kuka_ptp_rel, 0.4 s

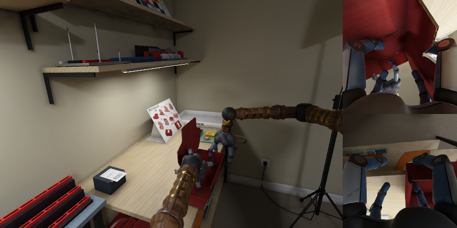R joints 64 83 -91 105 79 -85 -13, 685 -373 837, 12 3 -99, 58 81 9, 100, tips 0 -57 179, 58 0 179, 4 62 179, -58 0 179. L joints 35 71 -93 106 58 -38 -59, 732 -133 868, 39 -72 -57, 78 59 -22, 115, tips 0 67 179, 65 -2 178, 0 -67 179, -68 0 179. Torso joints 198. Base. Camera 271 629 1439, 60 -75 -29, -79 -61 -4

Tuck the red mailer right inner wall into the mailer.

R: PTP_REL {A1 -0.41, A2 -1.04, A3 -0.76, A4 -1.24, A5 -0.54, A6 -0.32, A7 2.63}
R: GRIP(82.4)
R: SET_middle({middle_x -4.7, middle_y -2.2, middle_z -1.6})
L: PTP_REL {A1 -0.14, A2 -0.07, A3 -0.02, A4 -0.22, A5 0.04, A6 0.05, A7 -0.08}
L: GRIP(113.9)
